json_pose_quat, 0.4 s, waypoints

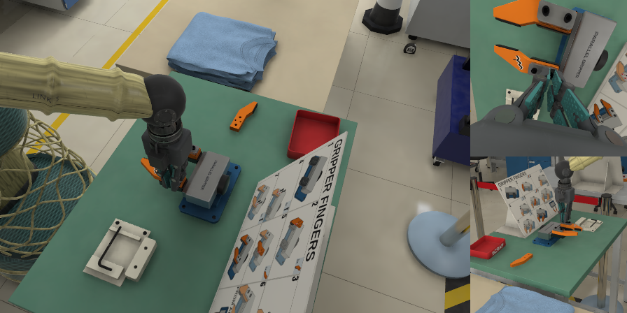R 782 -38 101, 0 -2 -100, 100 0 0, 8. Camera 1060 -401 787, -21 55 -81, 92 38 2
{"arm": {"position": [0.782, -0.038, 0.101], "rotation": [0.006, 0.708, 0.707, -0.006], "gripper": 0.008}}

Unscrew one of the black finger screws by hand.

{"arm": {"position": [0.793, -0.031, 0.101], "rotation": [0.003, 0.316, 0.949, -0.002], "gripper": 0.000}}
